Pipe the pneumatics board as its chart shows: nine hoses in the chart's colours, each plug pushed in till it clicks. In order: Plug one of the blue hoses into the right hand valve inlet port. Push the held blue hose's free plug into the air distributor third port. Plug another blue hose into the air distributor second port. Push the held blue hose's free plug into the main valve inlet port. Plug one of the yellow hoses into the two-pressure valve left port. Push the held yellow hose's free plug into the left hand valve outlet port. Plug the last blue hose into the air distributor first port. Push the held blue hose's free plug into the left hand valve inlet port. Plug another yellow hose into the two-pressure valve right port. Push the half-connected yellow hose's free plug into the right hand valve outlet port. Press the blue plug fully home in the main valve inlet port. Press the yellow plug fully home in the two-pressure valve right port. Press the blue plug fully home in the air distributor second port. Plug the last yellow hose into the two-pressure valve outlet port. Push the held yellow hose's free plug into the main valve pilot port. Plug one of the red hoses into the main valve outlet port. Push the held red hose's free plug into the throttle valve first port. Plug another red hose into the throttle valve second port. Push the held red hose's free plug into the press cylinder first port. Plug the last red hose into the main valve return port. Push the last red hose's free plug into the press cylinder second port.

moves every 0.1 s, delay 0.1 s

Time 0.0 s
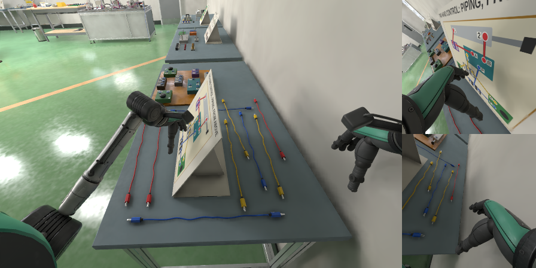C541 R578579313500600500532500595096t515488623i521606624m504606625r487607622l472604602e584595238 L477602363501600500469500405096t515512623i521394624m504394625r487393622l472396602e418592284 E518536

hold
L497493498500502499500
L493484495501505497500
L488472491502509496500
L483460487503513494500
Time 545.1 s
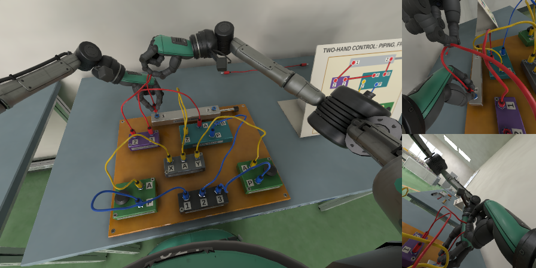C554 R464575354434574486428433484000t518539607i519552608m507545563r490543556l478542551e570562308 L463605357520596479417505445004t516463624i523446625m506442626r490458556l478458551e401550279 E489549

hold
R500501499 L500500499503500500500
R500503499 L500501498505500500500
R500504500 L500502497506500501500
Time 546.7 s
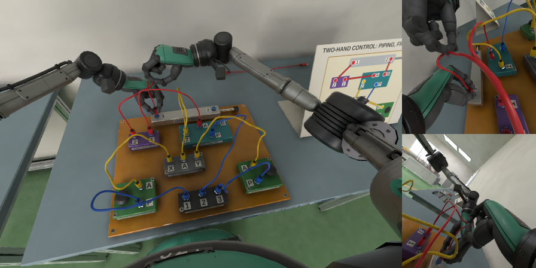C554 R464581354434574486428433484000t518539607i519552608m507545563r490543556l478542551e569564307 L463609356519597487417509445004t516463624i523446625m506442626r490457556l478458551e398552275 E489549

L500510499t499485495i499505498
L500512499t499484494i499506497m499510495
L499513499
L499513499500500501500i499505498
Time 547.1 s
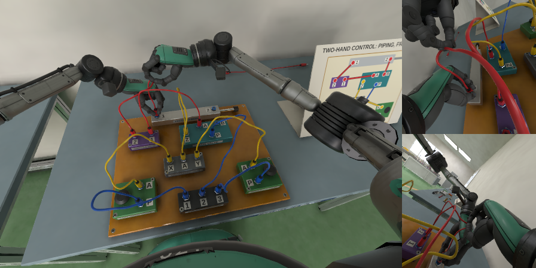C554 R464581354434574487428433484000t518539607i519552608m507545563r490543556l478542551e569564307 L463611357519597488417510445003t516462624i524447624m506442625r490457556l478458551e399553276 E489549

L500511499
hold
hold
L500504499
L500500500
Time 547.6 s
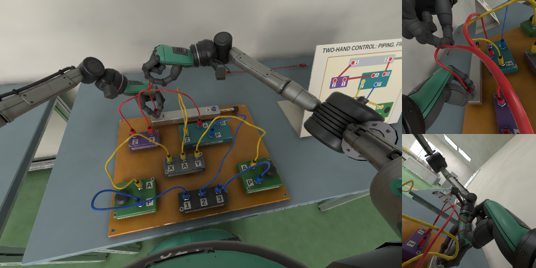C554 R464581354434574487428433484000t518539607i519552608m507545563r490543556l478542551e569564307 L463612357519598489417510445002t516462624i524448624m506442625r490457556l478458551e399554276 E489549

L500499500e499496501
L500498499
Lt497485495i499503499
L501498500t497491497i499501500m500509497
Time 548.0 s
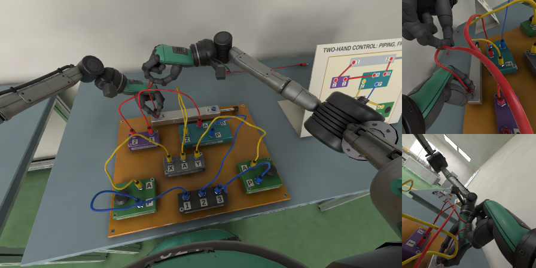C554 R464581354434574486428433484000t518539607i519552608m507545563r490543556l478542551e569564306 L463611356518598488417509445002t516462624i524448624m505441625r490457556l478458551e398553275 E489549

Lm500509496
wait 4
L500498499
hold
hold
R500500499t500507496i501494496 Lt497492497m500507497
R500501499t500501498i500501498m500500502r500499502l500499501 L500499500t499497499i500501500m500502499
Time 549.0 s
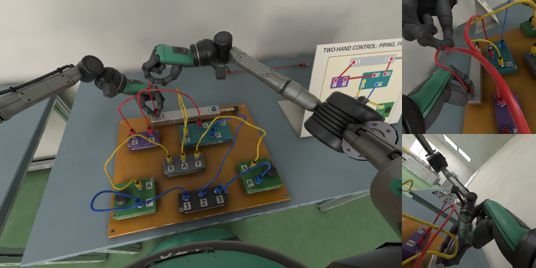C554 R464581354434574486428433484000t518539607i519552608m507545563r490543556l478542551e569564306 L463611356518598488417509445003t515462624i523447625m505442625r490457556l478458551e398553275 E489549

Rt499490500i498513500m500500504r500499503l501498505 Lt500501500i500499500m500499500
Rt499483500i498520500m500498508r500498508 Lt500501500i500498500m500499500
Rt499482501i498518501m500499509r500499505l501499507 Lt500502500i500497500m500498500
Ri498511500m500500507 L500500500t500502500i500497500m500498500
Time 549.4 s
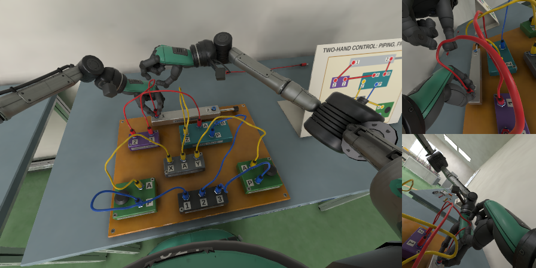C554 R464581354434574486428433484013t517527607i517567608m507543569r490541561l479540555e569564306 L463611356519598488417509445007t515464624i523446625m505440626r490457556l478458551e398553275 E489549

Ri499505500r500500502 Lt500506500i500492500m500494500r500501501l500501501
Lt500510500i500487500m500490500r500501502
Rr500500502 Lm501493500r500502506l501502505
L500500499m501497500r500501504l500501503
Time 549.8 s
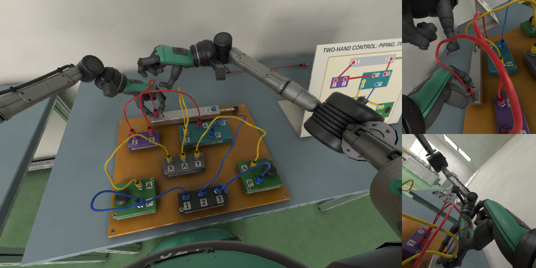C554 R464581354434574486428433484024t517520607i516574608m507544574r490541564l479539559e569564306 L463611356518598488417509445023t515472624i523436625m505432626r490458557l478459552e398553275 E489549

Rr500499501 Lr500501507l501501506
R500499500r500499501 L499498500
R501497500 L498494503r500501504l501501504
R503495500r500500501 L492490506
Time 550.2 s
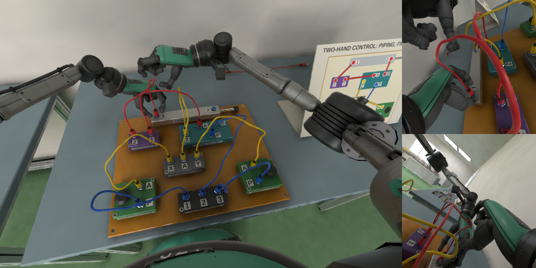C554 R464581354434574486428433484025t517520607i516574608m507544574r490540565l479539559e569564306 L462610356518598488417509445029t515475624i523432625m506431626r490459565l479461558e398553275 E489549

R504492501 L482487508
R505489501 L470485510
R506486501 L461485510
R505484500 L456486510
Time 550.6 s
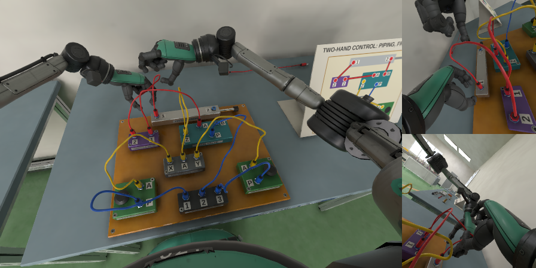C554 R466577354434574487428433484025t517520607i516574608m507544574r490540566l479539559e570563307 L453605360518598488417509445029t515475624i523431625m506431626r490460566l479461559e398551276 E489549

R504481500e505490503 L457484509e499490502
R503480500e505489503 L463478507e498486502
R502479500 L475468502500500500500e495484500
R500479499 L485459498
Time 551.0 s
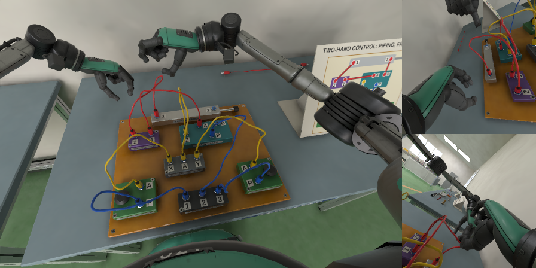C554 R467569355434574487427433484025t517520607i516574608m507544574r490540566l479539559e572560308 L436596364519598488417509445029t515475624i523431625m506431626r490460566l479461559e397547276 E489549

R500481499 L490453495
R500485499 L493456495
R500489500 L495466496
R500494500 L497478498
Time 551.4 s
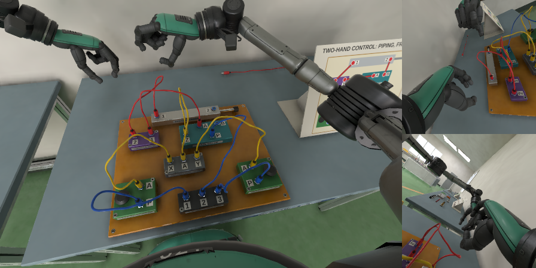C554 R467562355435574487427433484025t517520607i516574608m507544574r490540566l479539559e573557309 L431578362519598488417509445029t515475624i523431625m506431626r490460566l479461559e393540275 E489549

L498490499
R500499500
hold
hold
hold
